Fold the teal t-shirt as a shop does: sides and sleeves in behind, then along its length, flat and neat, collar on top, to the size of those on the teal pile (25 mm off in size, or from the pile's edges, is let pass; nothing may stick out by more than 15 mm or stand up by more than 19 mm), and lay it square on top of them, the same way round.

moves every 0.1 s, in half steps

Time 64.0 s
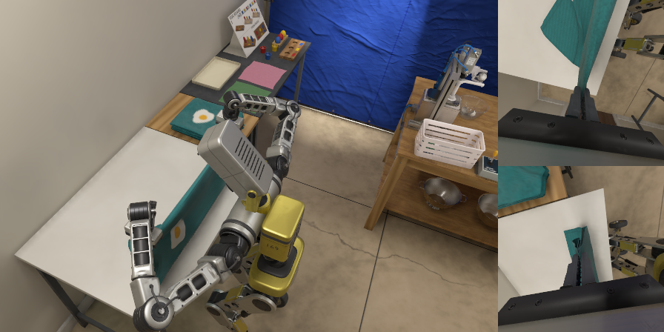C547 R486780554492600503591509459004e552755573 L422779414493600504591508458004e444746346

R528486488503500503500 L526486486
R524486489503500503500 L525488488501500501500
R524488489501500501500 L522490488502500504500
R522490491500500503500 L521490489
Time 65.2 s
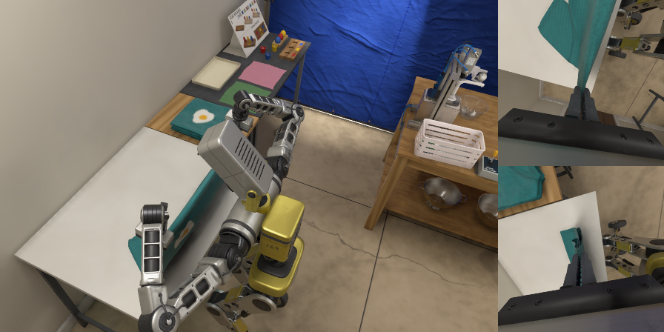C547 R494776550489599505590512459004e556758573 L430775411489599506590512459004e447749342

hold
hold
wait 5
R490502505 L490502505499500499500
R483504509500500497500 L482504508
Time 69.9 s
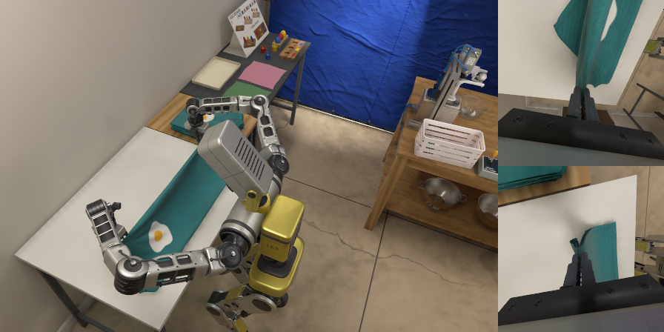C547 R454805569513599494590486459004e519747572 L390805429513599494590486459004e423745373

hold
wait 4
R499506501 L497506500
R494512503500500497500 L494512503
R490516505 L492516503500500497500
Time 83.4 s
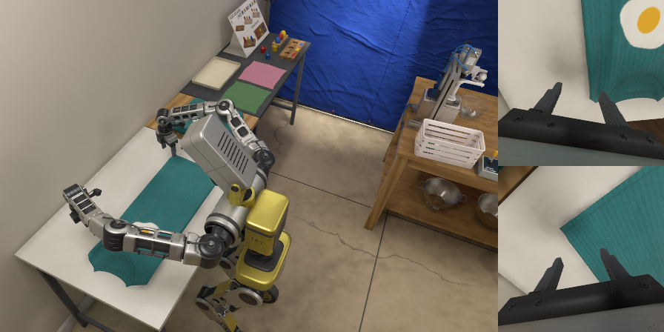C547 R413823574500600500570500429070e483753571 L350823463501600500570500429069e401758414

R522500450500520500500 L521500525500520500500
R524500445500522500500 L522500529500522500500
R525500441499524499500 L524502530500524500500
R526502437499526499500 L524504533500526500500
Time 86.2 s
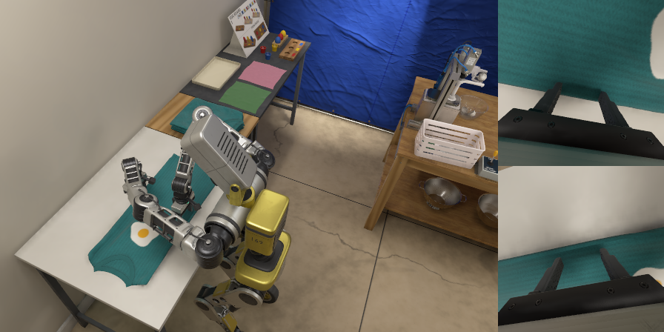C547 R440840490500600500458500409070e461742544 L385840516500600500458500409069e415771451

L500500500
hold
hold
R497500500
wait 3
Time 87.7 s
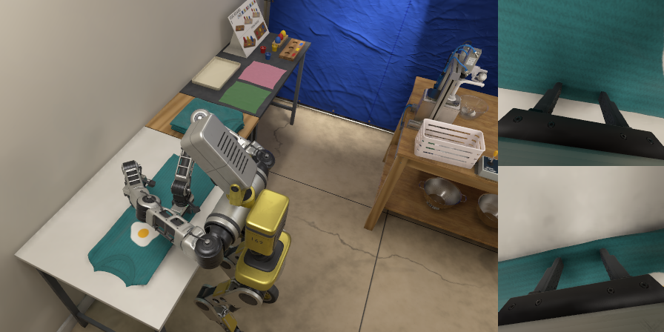C547 R439846491500600500458500409069e459746544 L384845516500600500458500409069e416775453

L499508501
hold
hold
R499506501500500500492 L500506500500500500492
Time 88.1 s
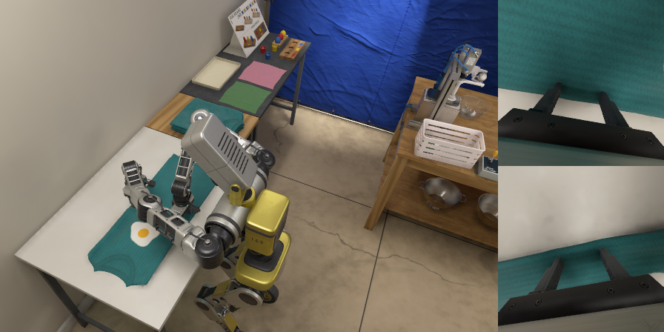C547 R439846491500600500458500409066e459746544 L384846516500600500458500409069e417776454

hold
hold
hold
R500504500500500500492 L500506500500498500493
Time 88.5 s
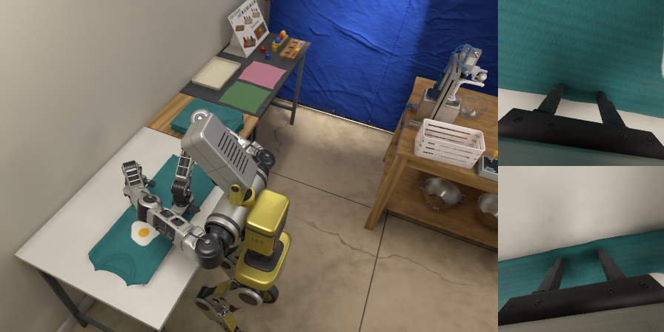C547 R439846491500600500458500409054e459746544 L384846516500600500458500409055e417775454

hold
hold
R500506503500498500493 L500506500500500500493
hold
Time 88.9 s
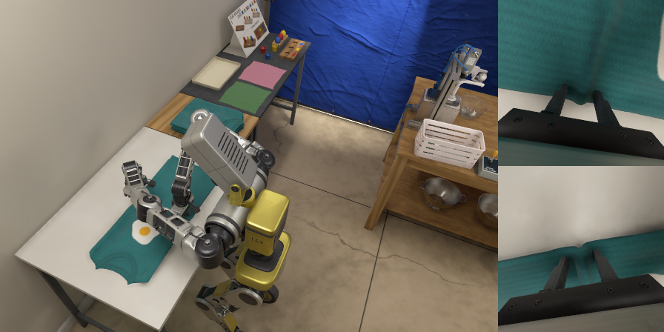C547 R439846491500600500459500409047e459746544 L384846516500600500459500409048e417775453

hold
R501506501500500500493 L500506500499500499492
hold
hold
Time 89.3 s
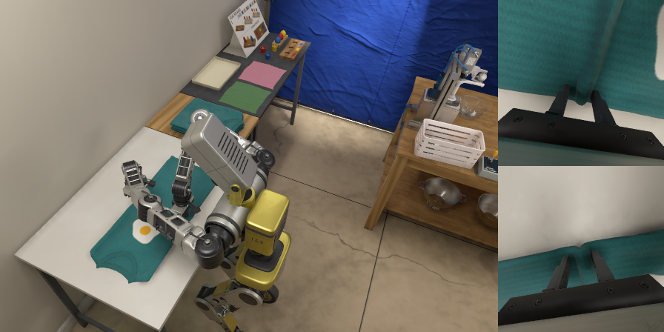C547 R439846491499600500459500409041e459746544 L384846516500600500459500409040e417776454

hold
R500504500499500499492 L500506500500500500493
hold
hold
hold
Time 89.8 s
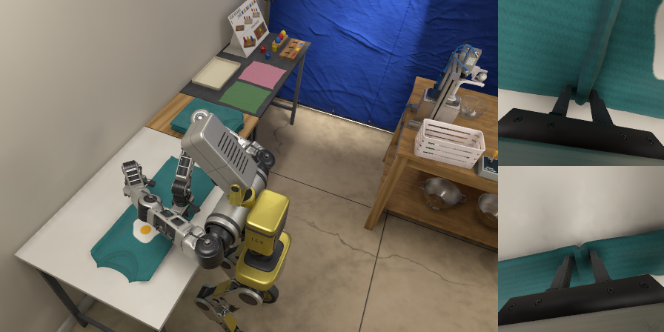C547 R439846491500600500459500409033e459746544 L384846516500600500459500409034e417776454

R500506500500500500493 L500506500500500500493
hold
hold
hold
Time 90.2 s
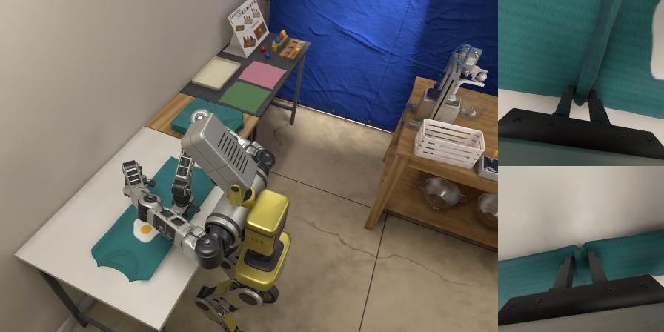C547 R439846491499600500459500409027e459746544 L384846516500600500459500409027e417776454

R501506501500500500492 L500506500500500500492
hold
hold
hold
R500506500500500497492 L500506500500500500492
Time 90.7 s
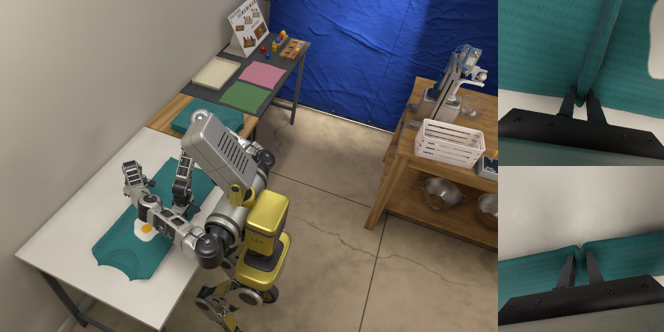C547 R439846491499600500459500409020e459746544 L384845516500600500459500409020e417775454

hold
hold
hold
R501506501500500500493 L500506500499500499493
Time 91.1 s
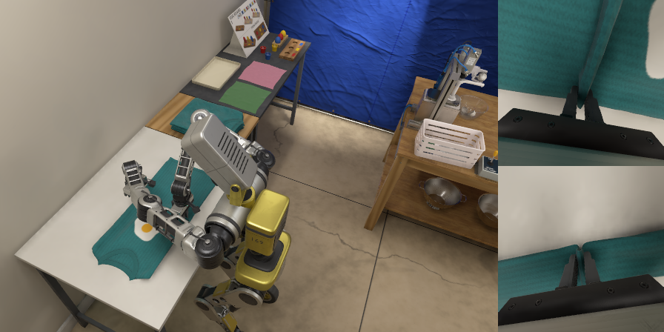C547 R439846491500600500459500409013e459746544 L384845516499600500459500409013e417775454

R501506501500500500493 L500506500499500499493
hold
hold
hold
hold
hold
hold
hold
hold
hold
hold
hold
hold
hold
hold
hold
hold
hold
hold
hold
hold
R501506501
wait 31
R501494501 L500496500
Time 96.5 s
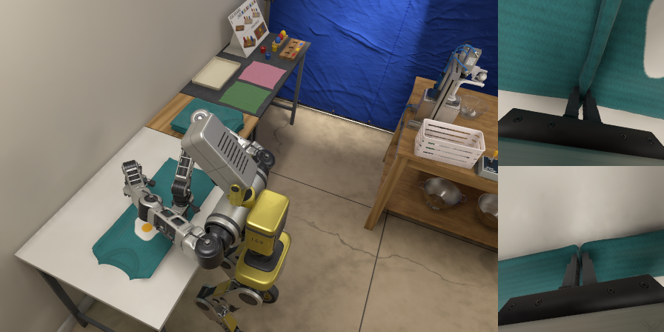C547 R439845491500600500459500409007e459746544 L384845516500600499459499409008e418776455

R501484501 L499484499
R500476500e509480503 L499476499
R500470497e508478500 L499470499
R500468494e508480500 L497468497
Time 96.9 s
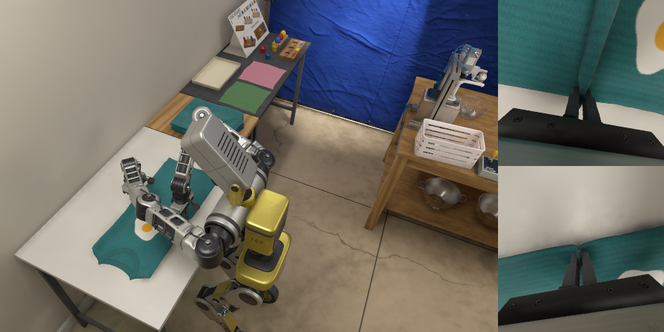C547 R439840491500600500459500409007e460743544 L383840516500600499459499409008e416773453

R500468494e508482500 L497466494
R498468493 L497466494
R497466492 L497466492
R494466486 L494468486
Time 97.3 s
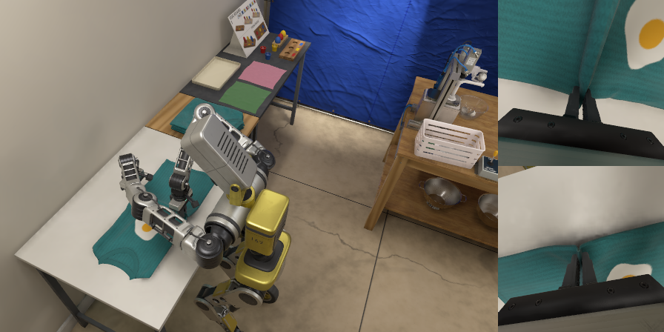C547 R438833489500600500459500409007e462739544 L383833514500600500459499409008e414768451

R491466480 L489466479
R488466472 L489466473
R485466469 L488466469e483466465
R485466467 L485464467
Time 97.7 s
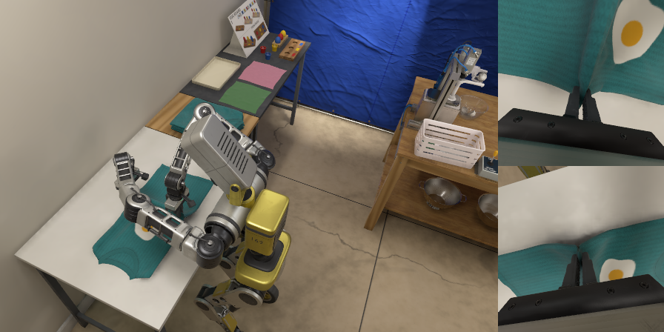C547 R435825483500600500459500409007e462736541 L380826508500600500459500409008e411762444

R485464467 L483464465
R486462465 L485462467501500499500
R486462468 L486462468
R486462468 L486460468
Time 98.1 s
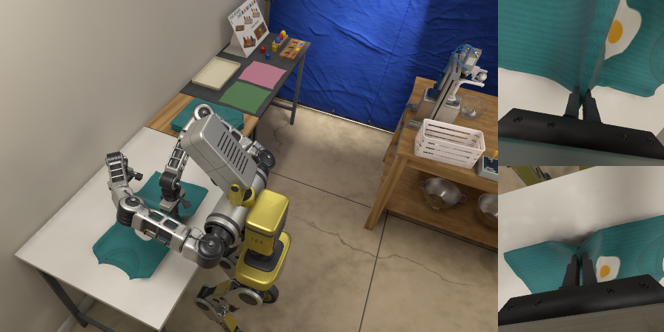C547 R432817476500600500459500409007e461734536 L377818501500600500459500409008e407756437

R485462467 L486460468
R486460465 L485460467
R485460467 L485460464
R485460467 L486460465
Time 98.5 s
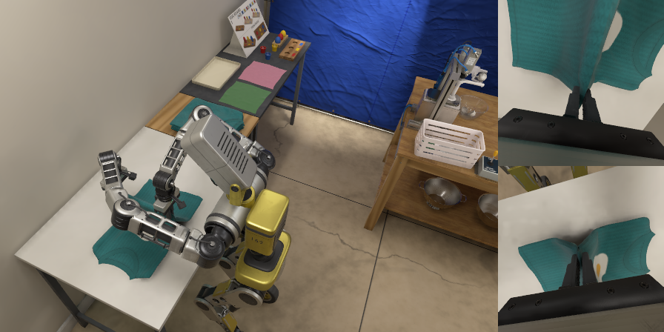C547 R429809469500600500459500409007e460731531 L374809494500600500459500409008e406752430

R485458467 L486458468
R486458468 L486458468
R486458468 L486456468
R486458468 L485458467
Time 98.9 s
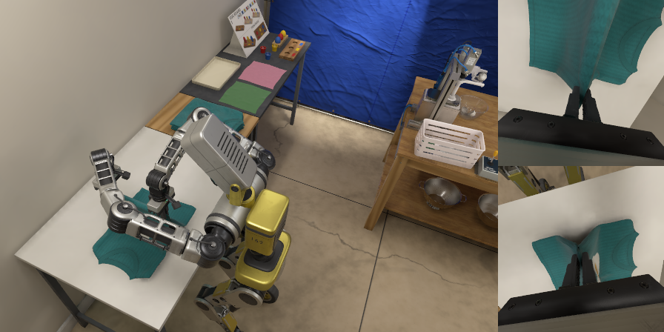C547 R426800462500600500459500409007e459729525 L371800487500600500459500409008e405747424

R485458467 L485458467
R488458469 L485458467500498500500
R491458475500498500500 L488456472
R492458482 L492458479
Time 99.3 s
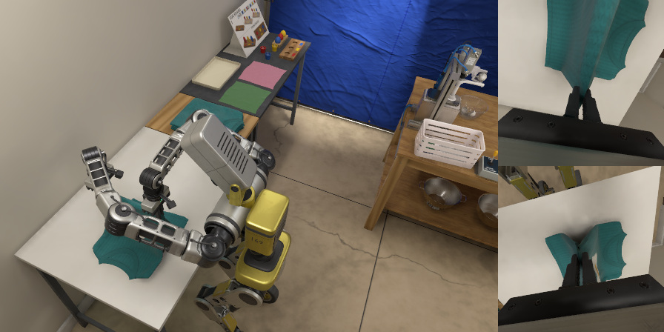C547 R424791456500600500459500409007e459727518 L368791481500600500459500409008e406744420

R495458490499498501500 L494458486500498500500
R500460497 L497460492
R502460504500496500500 L500460497499496501500
R503462508500494500500 L501462499497496500500
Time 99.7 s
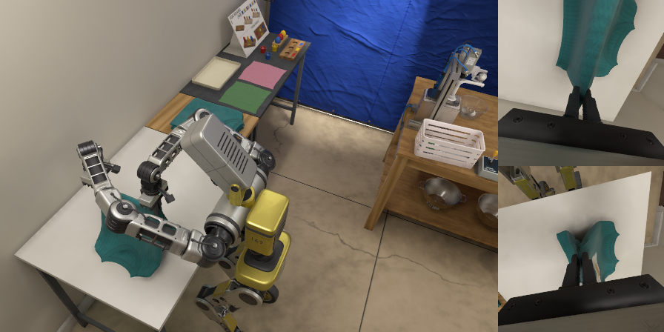C547 R424782456500600500462500408007e461725517 L368782479500600500462500408008e407740420

R505462510500494500500 L500464500500494500500
R506464511500494500500 L501464501500494500500
R507466512500494500500 L503464500500494500500
R509468517501494499500 L503468503500494500500
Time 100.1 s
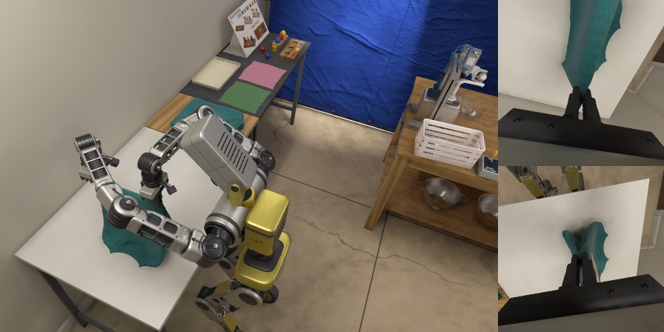C547 R425775458500600500466500406007e463722519 L368775479500600500465500406008e409737422

R508470518501494499500 L503470506500492500500
R508472518500494500500 L504474504500494500500
R508476515500494500500 L506476505500496500500
R505486510 L503486503500496500500
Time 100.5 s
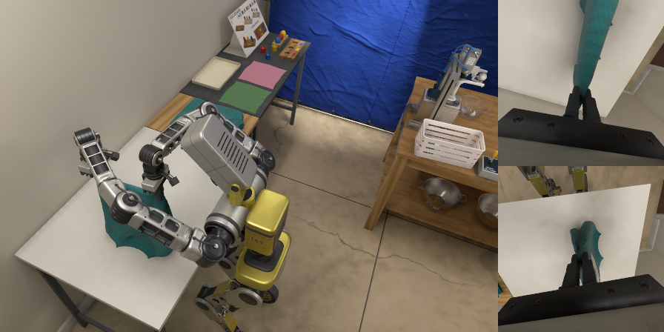C547 R427769462500600500470500405007e465721522 L369769480500600500469500405008e411735425

hold
R500500500
L500500500
hold
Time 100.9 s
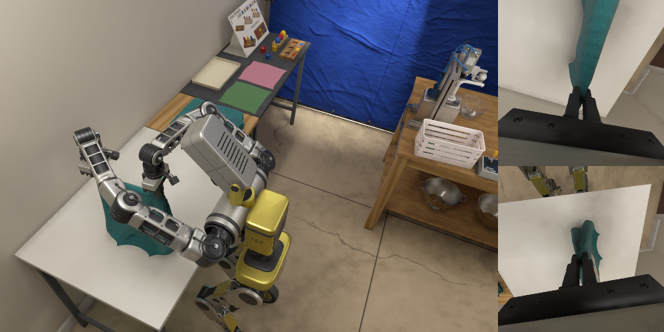C547 R427769462500600500470500405007e465721522 L369769480500600500470500405008e411735425

hold
hold
hold
hold
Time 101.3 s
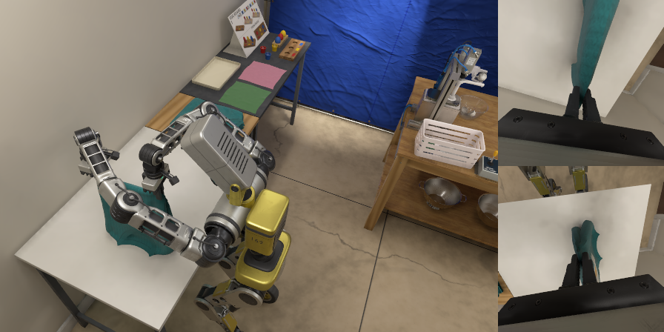C547 R427769462500600500470500405007e465721522 L369769480500600500470500405008e411735425

hold
hold
hold
hold
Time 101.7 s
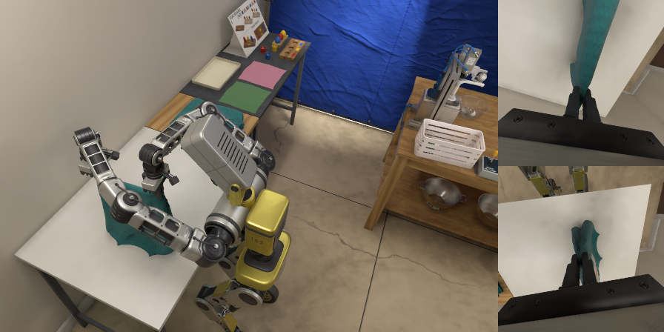C547 R427769462500600500470500405007e465721522 L369769480500600500470500405008e411735425

hold
hold
hold
hold
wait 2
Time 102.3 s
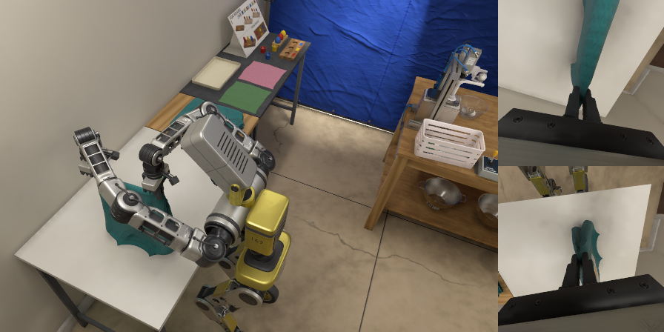C547 R427769462500600500470500405007e465721522 L369769480500600500470500405008e411735425

R503494503500498500500 L500494500
R504488507500496500500 L501488501500498500500
R506484511499496501500 L503482503500496500500
R506482511500496500500 L504482501500494500500
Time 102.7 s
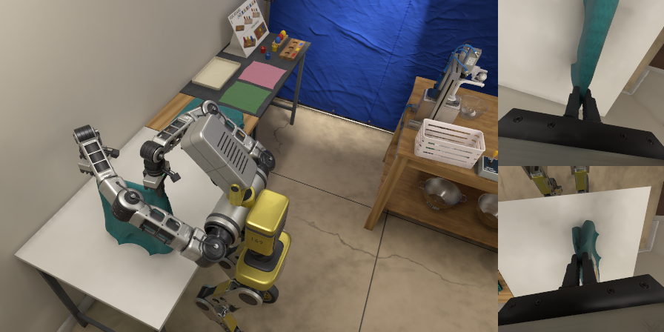C547 R428767463500600500472500404007e466720524 L369767480500600500472500404008e412734426

R506480511500494500500 L503480500500492500500
R507480512500492500500 L503480497500492500500
R509480517500492500500 L504480498500492500500
R509478517500492500500 L506478500500492500500
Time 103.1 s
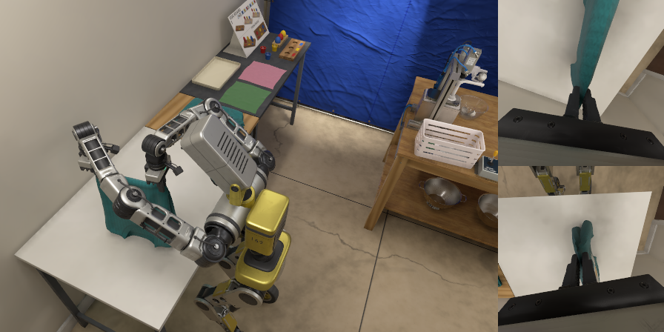C547 R429762466500600500477500403007e468719526 L370762480500600500478500403008e413733428

R509478517500490500500 L504478498500492500500
R512478519500488500500 L506478497500490500500
R512478522500488500500 L507478496500488500500
R512480522500488500500 L508478497500486500500
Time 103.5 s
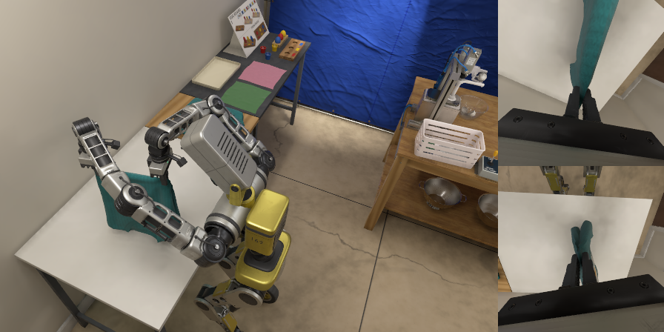C547 R431758471500600500485500401007e470718529 L371758480500600500485500401008e414731429

R512482525501486499500 L508480494500486500500
R511482527501484499500 L510484493500484500500
R512482528500484500500 L511484491500484500500
R514484529500482500500e518496525 L512484493501482499500
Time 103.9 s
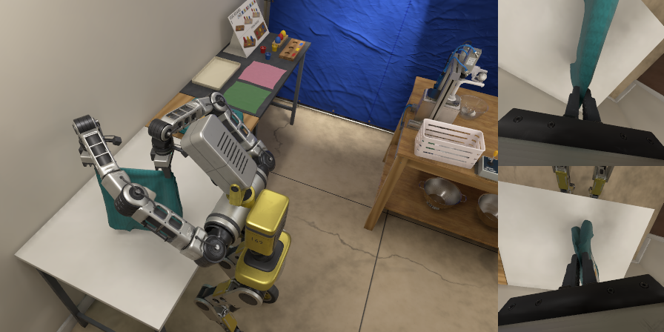C547 R434754476500600500497500400007e472718534 L373754478500600500497500400008e415729427

R515486533500480500500 L514484491501480499500
R515484533503480500500 L515484490500480500500e506482481
R514484535503478500500e521496522 L517484488500478500500
R514484535503478500500e528490520 L518484487503476500500
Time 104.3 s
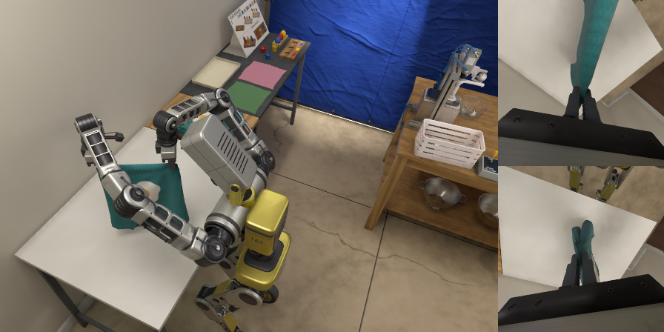C547 R437751484500600501513501401007e476717539 L377751476500600501513501401008e416726424

R512484536503476500500e526492522 L522486485503476500500
R512486536503474500500e526492522 L525484485503474500500
R513486539503472500500e530492520 L526486484503472500500
R511486541503472500500e533490517 L528486482503472500500
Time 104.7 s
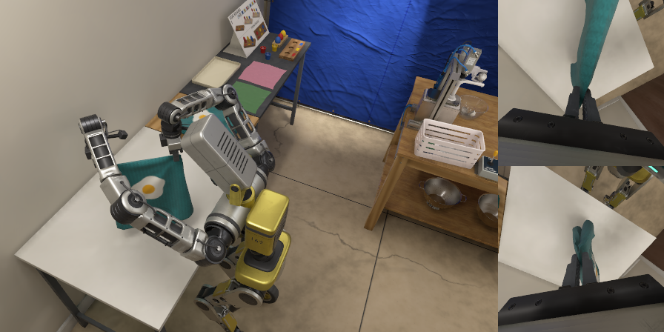C547 R440748492499600503532503405007e482715543 L382748473499600503532503405008e417723416

R510486539504472501500e533490517 L531488482503472500500
R507488539504472501500e532490516 L532488483504472501500
R505490538504470501500e529492516 L533490482504470501500
R504490537503470503500e523500519 L535488483504470501500
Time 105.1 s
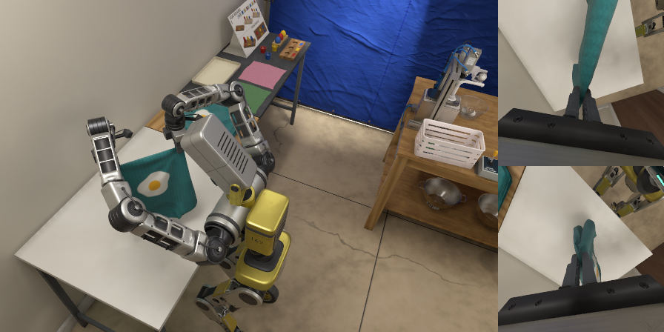C547 R441745500497600505551506414007e489713547 L389745469497600505551506414008e419720407

R501490537503470503500e522500518 L538490483501470501500
R501492537503470503500e523498513 L539492485501470501500
R500492533504472501500e519502515 L538492486503470503500
R500494530503472503500e512508517 L538494486504472501500
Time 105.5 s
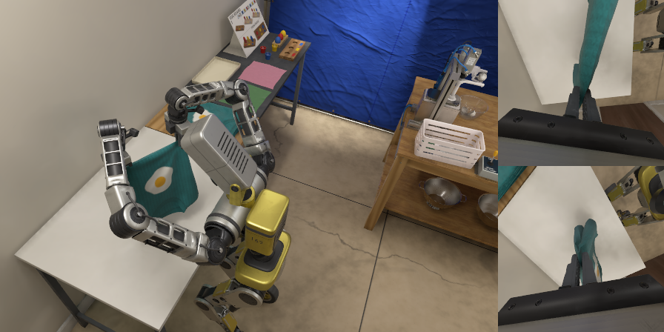C547 R441744507494600506568509427007e493714550 L397744466494600506568509428008e422717400

R497496530503472503500e515504514 L538496486503472503500
R495496528503472503500e519500509 L539496487501472501500
R497496524503474503500e513502509 L539494490501474501500
R496496521503476503500e507508512 L536496490503476503500
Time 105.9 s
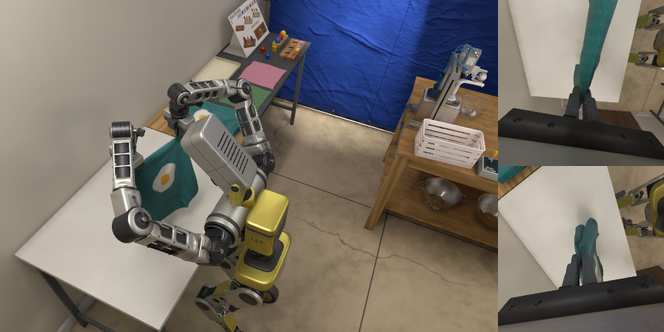C547 R440743513491599507581511442006e496715553 L405743463491599506581511443008e426714395

R494498521503478503500e503510514 L535498492503478503500
R494498519503478503500e502508513 L534498493501478501500
R493498516500480503500e505506510 L532498495501480501500
R495500511500482503500e509502505 L528500496501482501500
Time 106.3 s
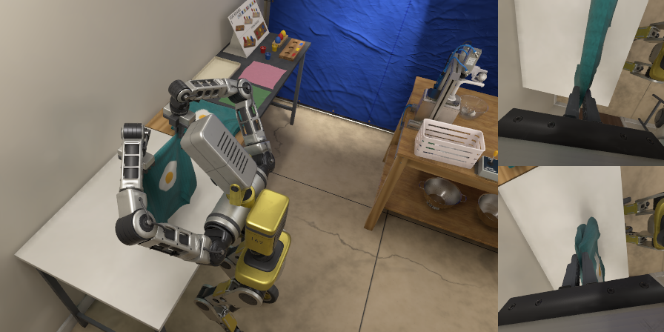C547 R439743517488599506589513456006e497716556 L412743462488599506589514456008e429712391

R496500507501488501500 L517500497501488501500
L507498498500496500500
R500500500 L500498500
hold
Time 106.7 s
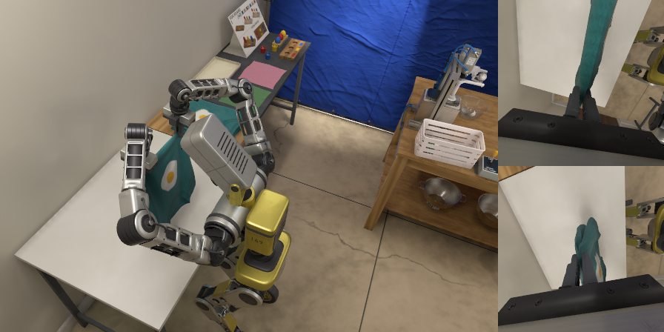C547 R439743517487599506590514459006e497716556 L414743462488599506590514459008e430711391

hold
hold
hold
hold
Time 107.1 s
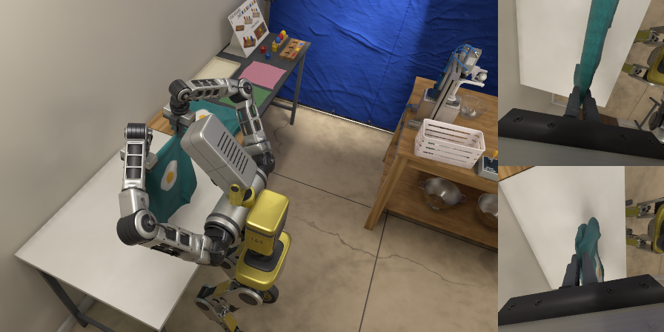C547 R439743517487599506590514459006e497716556 L414743462488599506590514459008e430711391

hold
hold
hold
hold
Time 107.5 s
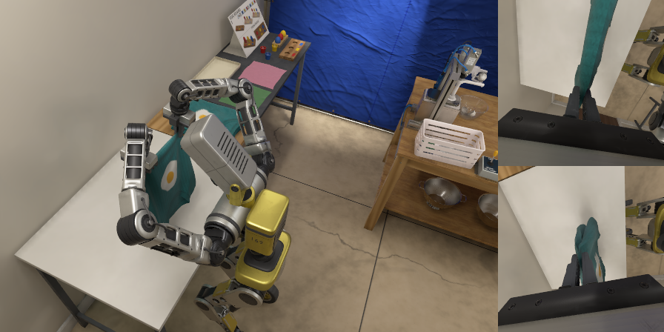C547 R439743517487599506590514459006e497716556 L414743462488599506590514459008e430711391

hold
hold
hold
hold
